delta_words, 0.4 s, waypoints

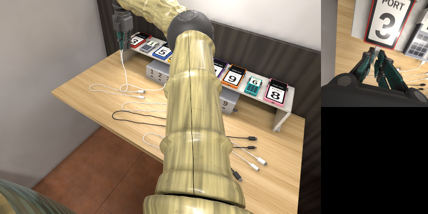R -154 471 851, 0 100 0, 85 0 -53, 11. Camera 1427, 4 73 68, 100 -6 0

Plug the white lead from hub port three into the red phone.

R up 1 near 1 tipaway 0 open 16
